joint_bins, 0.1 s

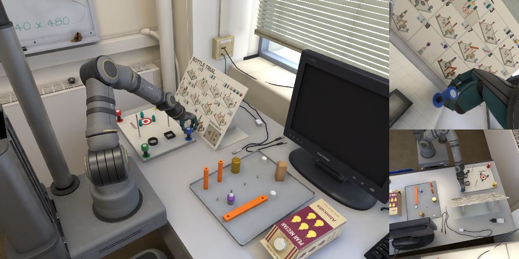R joints -75 42 -43 109 4 10 44, 469 260 799, 1 1 -100, 100 0 1, 19, tips 11 22 104, 21 54 105, 3 54 104. Torso joints 490. Base. Camera -38 -600 1541, 43 68 -60, 84 -54 -1

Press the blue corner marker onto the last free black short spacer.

127 126 127 128 127 130 128 14 128 128 128 128 128 128 128 128 128 128 128 128 128
